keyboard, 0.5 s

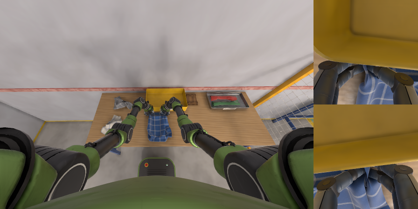R 81 955 476, 1 100 0, 100 -1 -3, 0, tips 0 -7 141, 12 8 144, -12 7 144. L -77 955 476, -1 100 0, 100 1 3, 0, tips 0 6 142, 12 -8 144, -12 -8 144. Base. Head 0 58. Camera 978, 0 85 53, 100 0 0

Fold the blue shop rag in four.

R> f7 thumb 0 -2 2 L> f7 w1 middle 0 -1 1
